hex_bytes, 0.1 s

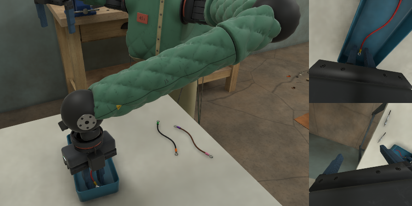R -306 284 877, 0 100 0, 87 0 -50, 110. L -145 537 472, 0 100 0, 81 0 58, 21. Camera 553, 0 55 84, 100 0 0

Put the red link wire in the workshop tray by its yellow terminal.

8008008008008008000007FE7FF7B4800800800CF9
